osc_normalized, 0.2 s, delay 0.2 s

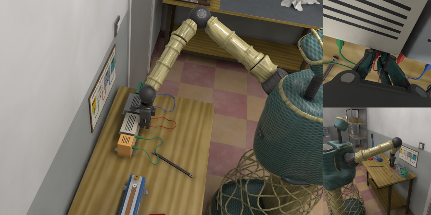R 730 -242 61, -1 -1 -100, -31 -95 1, 13. Camera 930 1011 1518, -15 -68 -72, -99 13 8

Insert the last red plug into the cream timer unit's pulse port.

[0.002, -0.001, 0.006, 0.000, 0.000, 0.000, 0.43]
